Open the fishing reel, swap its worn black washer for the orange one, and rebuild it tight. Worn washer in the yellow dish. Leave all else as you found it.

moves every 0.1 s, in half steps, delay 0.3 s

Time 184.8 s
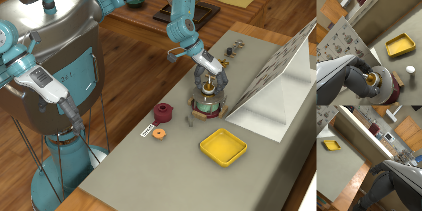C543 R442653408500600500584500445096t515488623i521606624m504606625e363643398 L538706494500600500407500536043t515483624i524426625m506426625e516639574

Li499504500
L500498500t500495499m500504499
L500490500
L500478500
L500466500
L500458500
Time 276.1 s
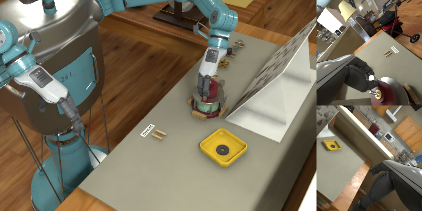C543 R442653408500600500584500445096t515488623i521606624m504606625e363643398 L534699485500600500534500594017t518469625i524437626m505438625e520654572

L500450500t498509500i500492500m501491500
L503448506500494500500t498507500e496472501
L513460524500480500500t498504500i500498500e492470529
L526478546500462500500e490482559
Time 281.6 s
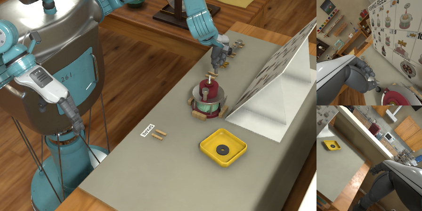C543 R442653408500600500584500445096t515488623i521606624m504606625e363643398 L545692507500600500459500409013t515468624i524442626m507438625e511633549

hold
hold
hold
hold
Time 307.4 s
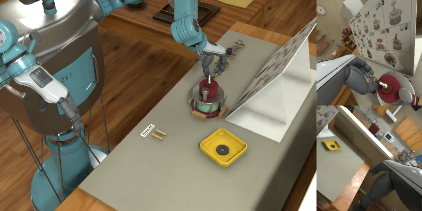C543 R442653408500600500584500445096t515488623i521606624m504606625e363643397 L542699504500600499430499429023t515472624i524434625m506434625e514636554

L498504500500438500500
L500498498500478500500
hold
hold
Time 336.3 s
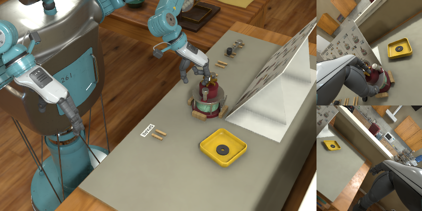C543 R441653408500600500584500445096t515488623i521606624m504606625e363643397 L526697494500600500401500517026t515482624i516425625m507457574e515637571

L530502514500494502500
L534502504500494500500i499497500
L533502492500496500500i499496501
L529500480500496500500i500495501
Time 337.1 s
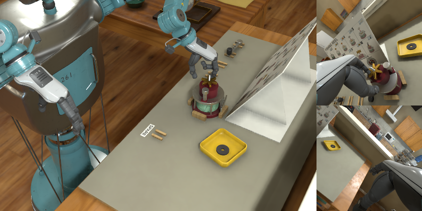C543 R442653408500600500584500445096t515488623i521606624m504606625e363643397 L535698498500600499400500510025t515481624i514426625m507457574e516638573

L477500473500496500500i501500500e494490465
L470500480500496500500i502502500e493486475
L467500492500496500500
L467500504500496500500i501504500
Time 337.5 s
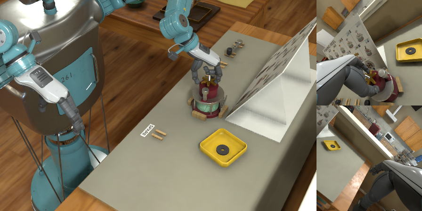C543 R442653408500600500584500445096t515488623i521606624m504606625e363643397 L534698491500600500400500507028t515481624i514421625m507457574e516637565

L470500516500496500500i500505500
L477500525500496500500i499506499
L488502533500494500500i499505499
L500502534i499504499
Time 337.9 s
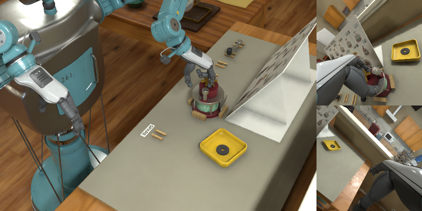C543 R442653408500600500584500445096t515488623i521606624m504606625e363643397 L528698490500600499400500504028t515482624i516421626m507457574e515636563

L510500532502496500500i499502500
L521500527500494500500i499500500
L528500518500494500500i499498501
L533502508500496500500i499496501
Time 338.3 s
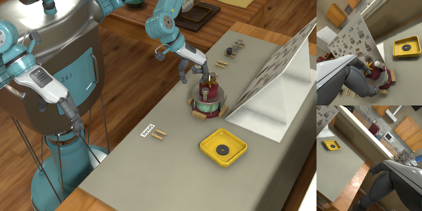C543 R442653408500600500584500445096t515488623i521606624m504606625e363643397 L526698496500600499400500501024t515482624i516428625m507457574e515636568

L533502496500496500500
L530502486500496500500i500495500
L524502473500496500500i500495500e499498474
L516502468500496500500e498498466
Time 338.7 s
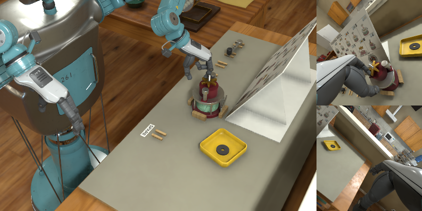C543 R441653408500600500584500445096t515488623i521606624m504606625e363643397 L531698499500600499400500497024t515482624i515429625m507457574e516637571

L509500479i501497500e499498480
hold
hold
L498500498i501501500
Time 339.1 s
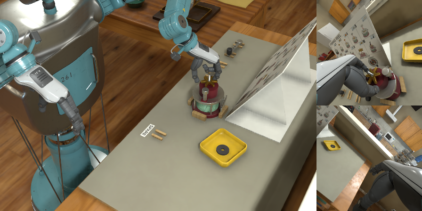C543 R442653408500600500584500445096t515488623i521606624m504606625e363643398 L536698495500600500400500494027t515481624i514423625m507457574e516637565

hold
Li501502500
Li501503500
hold
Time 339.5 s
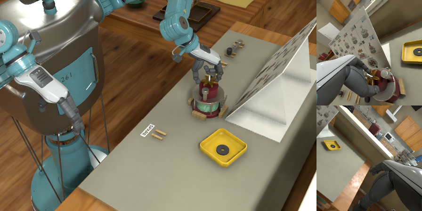C543 R442653408500600500584500445096t515488623i521606624m504606625e363643398 L536698494500600499400500494027t515482624i515422625m507457574e516637565

Lt500498500
L502500498500498500500t500496500i500505500
L504500499t500496500
L506500499500498500500t500496500i500505500
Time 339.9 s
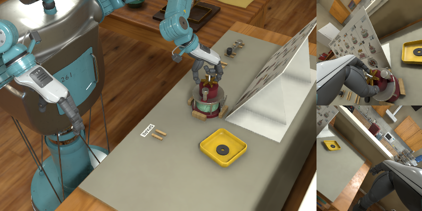C543 R442653408500600500584500445096t515488623i521606624m504606625e363643398 L536698494500600499400500494027t515482624i515423625m507457574e516637565

L506500499500498500500t500497500i501505500
L506500499500496500500t500501500i501505500
L506500499i500505500
L504500501500500500500i500505500
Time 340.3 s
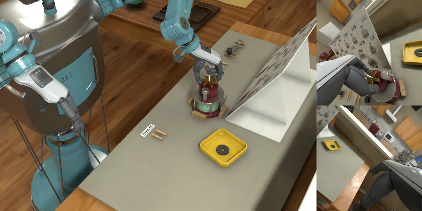C543 R442653408500600500584500445096t515488623i521606624m504606625e363643397 L537698494500600499400500492021t516478624i515426625m507457574e516637565

L500500500500506500500i500506500
L500500500500518500500i500506500
L500500500500530500500t499500500i501507500
L500500500500544500500i501508499
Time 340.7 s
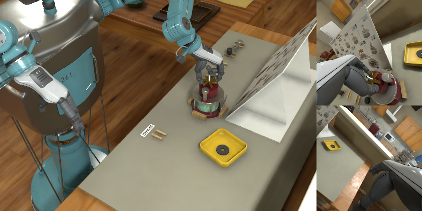C543 R442653408500600500584500445096t515488623i521606624m504606625e363643397 L538698494500600499400500491021t516479624i515431626m507457574e516638565

L498500500500554500500i501509499e502508549
L498500500500560500500i501510499
L498500500500558500500
L498500500500538500500i502511499
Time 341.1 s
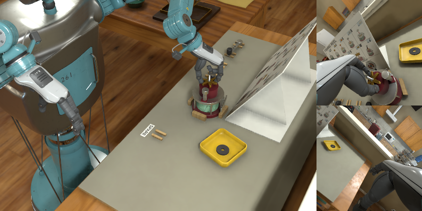C543 R442653408500600500584500445096t515488623i521606624m504606625e363643397 L538698494500600500401500516020t516480624i515433626m507457574e516639573

Lt499496500i501509498
Lt499489498i502514495m500500498
Lt500483497i503519493m500500497
Lt500484496i504520492m500500497
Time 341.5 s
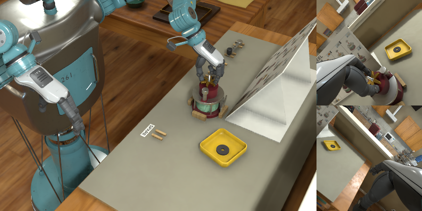C543 R442653408500600500584500445096t515488623i521606624m504606625e363643397 L539698494501600500412501547019t516480625i515436627m507457574e516641579

L498500502500502502500i503519493m500500497
L498500502500510502500t499487497m500500497
L498500500500520502500m500500497
L496500501500526500500m500500497
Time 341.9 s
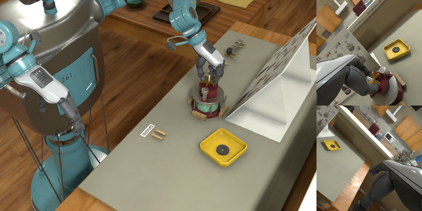C543 R442653408500600500584500445096t515488623i521606624m504606625e363643397 L539698494501600500412501548013t517475624i516438626m507456572e516642580

L496500501500526500500
L498500502500526500500m500500497e498504516
L498500502500526502500
L498500502500528502500m500500497
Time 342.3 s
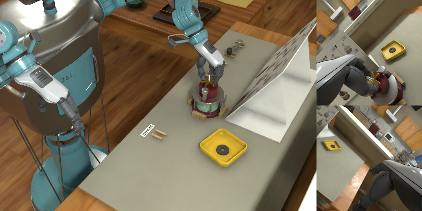C543 R442653408500600500584500445096t515488623i521606624m504606625e363643397 L538698494500600499420501560013t517475624i515438626m507456568e516644583

L498500502500528500500
L498500502500526500500
L498500502502526500500m500499498
L498500502502528502500
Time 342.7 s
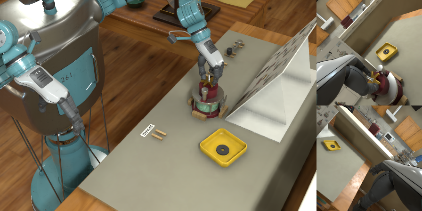C543 R442653408500600500584500445096t515488623i521606624m504606625e363643398 L538698494500600499434501575013t517475624i515438626m507456565e516645586

L498500502500526502500
L498500504500516500500
L498500504
hold
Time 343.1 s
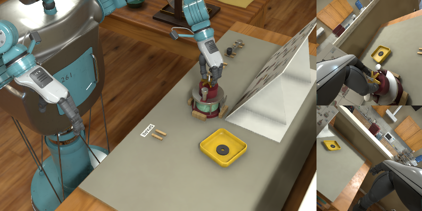C543 R442653408500600500584500445096t515488623i521606624m504606625e363643398 L538698494500600500449500586014t518475624i515438626m507455563e516647587

hold
L500500500500500500500
hold
hold
hold
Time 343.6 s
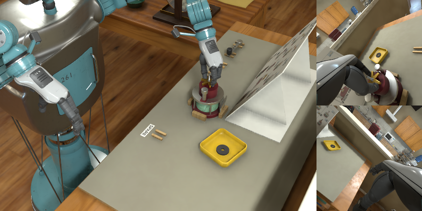C543 R442653408500600500584500445096t515488623i521606624m504606625e363643398 L538698494501600499453501588014t518475624i515438626m507455563e516647588

L500500500t496487497
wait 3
Lt496488497i503518494
L498500502t498494499i501509498
L498500504500500502500t500501500i500499500
hold
L499498504t500502500i500499499
L500486502500502500500t500503500i500500499
L500470500t500504500i500499499
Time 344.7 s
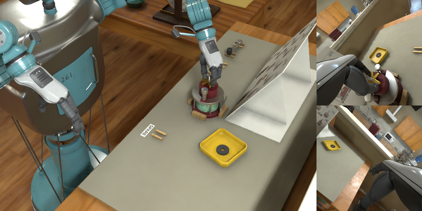C543 R442653408500600500584500445096t515488623i521606624m504606625e363643397 L538698494500600499453500588016t518476624i515436627m507455563e516647588

L498454500t498510500i500489499m500500502
L498448500t498507500m500501507
L500464500t498503500i500492500m499500507
Lt498498500m499500506
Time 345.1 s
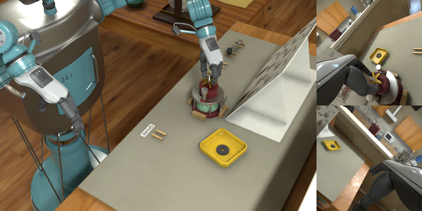C543 R442653408500600500584500445096t515488623i521606624m504606625e363643398 L538694494500600499453500588020t518480624i515434625m507455563e516646588

Lt499497500i500501500m500500505
Lm500501504
hold
Lt500502501i501496501m500500506
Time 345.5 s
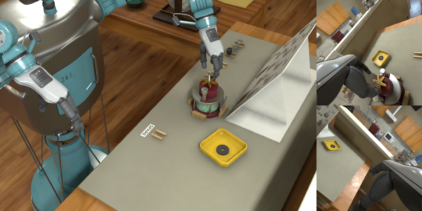C543 R442653408500600500584500445096t515488623i521606624m504606625e363643398 L538688494500600499454500589029t515484624i515424625m506456570e516644588

Lt500512502i502487502m499498521
Lt500522500i505478500m498477542
Lt500525498i507479499m500445545
Lt500519497i507483497m501446529
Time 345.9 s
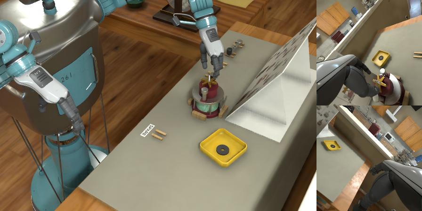C543 R442653408500600500584500445096t515488623i521606624m504606625e363643398 L538688494500600499454500589029t515484625i515422626m506457577e516644588

Lm502459509
Lm501482500
hold
L501498504t500498500i500507501m500503499
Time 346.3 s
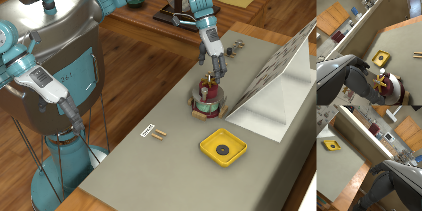C543 R442653408500600500584500445096t515488623i521606624m504606625e363643398 L538688494500600499454500589094t515511624i523397625m506406626e516644588

L513496528500496500500t500492501i500513501m500510499
L523492555500492500500t500487501i500515501m500512500
L534494581500488500500t500485501i500513500m500513500e480508564
L540498596500486500500t500487500i500513500m500513500
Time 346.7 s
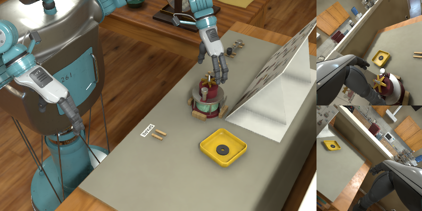C543 R442653408500600500584500445096t515488623i521606624m504606625e363643398 L538688495500600499453500588096t515511623i524399625m506397625e515645590

L543500602502486500500t500487500i500512500m500512500
L545500605502486500500t500487500i500512500m500512500
L545500605500484500500t500488500i500511500m500512500
L543500604500484500500t500490500i500505500m500511500
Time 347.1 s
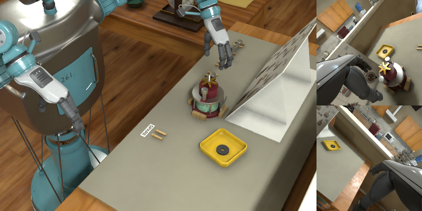C543 R442653408500600500584500445096t515488623i521606624m504606625e363643397 L546687513500600499446501584064t515494624i524417625m506414625e510648604

L543500602502484500500t500492500i500504500m500505500
L543502602502486500500t500498500m500504500
L545502603502486500500t500497500
L545504603500484500500i500502500
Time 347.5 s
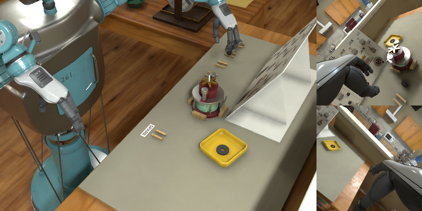C543 R442653408500600500584500445096t515488623i521606624m504606625e363643397 L555687535500600499437501577037t515480624i524428625m506428625e503655616

L543510602500484500500t500499500i500501500
L541520600502484500500t500496500i500502500m500502500
L540536594502486500500t500499500i500499500m501500500
L536556583500486500500i500499500m500499500
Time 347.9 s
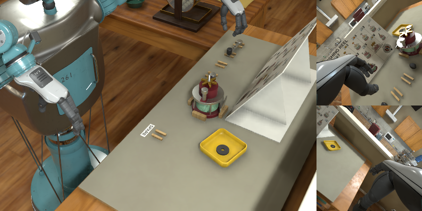C543 R442653408500600500584500445096t515488623i521606624m504606625e363643397 L564688557500600499428501570032t515477624i524430625m506430625e497660623

L526580562500484500500m500499500
L515594538502484498500
L508588517502488498500
L503568504500492498500
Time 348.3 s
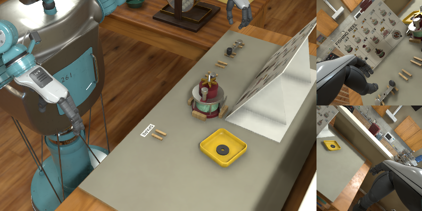C543 R442653408500600500584500445096t515488623i521606624m504606625e363643397 L572697576499600499421500562030t515475624i524430625m506430625e493664627

L500538500500494500500
L498514500
hold
hold
